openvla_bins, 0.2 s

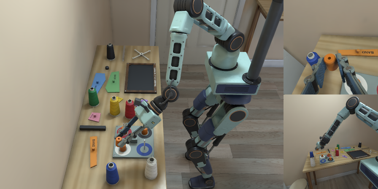R -85 186 1131, -72 68 15, -43 -61 67, 29. Base. Camera 1057, 1 -74 -67

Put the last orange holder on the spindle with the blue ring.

161 118 143 129 136 134 0 128 128 128
